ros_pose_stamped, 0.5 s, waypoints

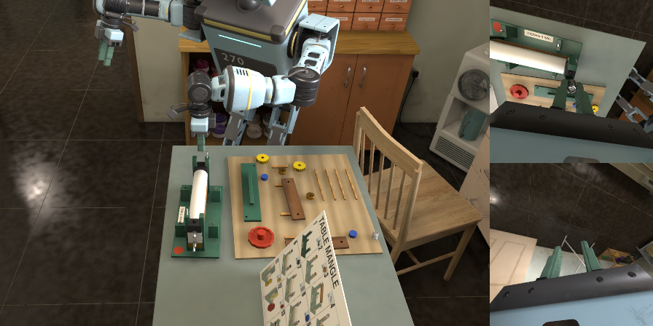R 446 -383 303, 30 -15 -94, 42 91 -1, 37. L 583 98 208, -1 0 -100, -88 -47 1, 16. Base. Camera 1549 728 1128, -68 -34 -65, -47 88 4
right_pose: {position: {x: 0.4463, y: -0.3829, z: 0.3034}, orientation: {x: 0.213, y: 0.962, z: -0.042, w: 0.167}}
right_gripper: {position: 0.0368}
left_pose: {position: {x: 0.5825, y: 0.0981, z: 0.2082}, orientation: {x: 0.859, y: -0.513, z: -0.002, w: 0.002}}
left_gripper: {position: 0.0159}
base: {forward: 0.0000, left: 0.0000, turn_left: 0.000}

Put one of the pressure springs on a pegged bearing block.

right_pose: {position: {x: 0.4461, y: -0.3825, z: 0.3037}, orientation: {x: 0.213, y: 0.962, z: -0.042, w: 0.167}}
left_pose: {position: {x: 0.5861, y: 0.0974, z: 0.1710}, orientation: {x: 0.857, y: -0.515, z: 0.001, w: 0.000}}
left_gripper: {position: 0.0000}
